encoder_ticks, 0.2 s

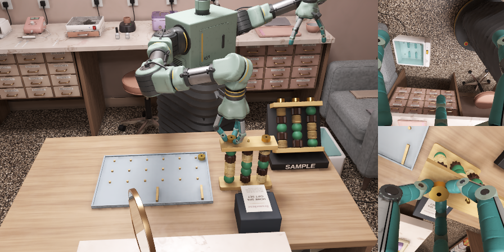R joints 92 46 -76 83 -140 133 116, 550 -321 201, 0 0 -100, 62 79 0, 20, tips 0 -20 145, 14 8 144, -16 9 145. L joints 120 58 -81 118 -115 145 -80, 351 286 339, 0 0 -100, 0 -100 0, 142, tips 0 82 147, 71 -41 147, -71 -41 147. Torso joints 323. Base. Camera 1208 -1007 859, -66 52 -54, 62 78 -2
3098,2573,1180,2998,459,3563,3370,20,0,-20,145,14,8,144,-16,9,145,3415,2708,1126,3395,736,3693,1141,142,0,82,147,71,-41,147,-71,-41,147,323,0,0,2048

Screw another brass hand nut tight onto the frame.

3089,2570,1199,2993,435,3584,3711,5,0,9,128,-11,-11,124,12,-15,121,3421,2706,1124,3390,736,3698,1137,142,0,82,147,71,-41,147,-71,-41,147,321,0,0,2048
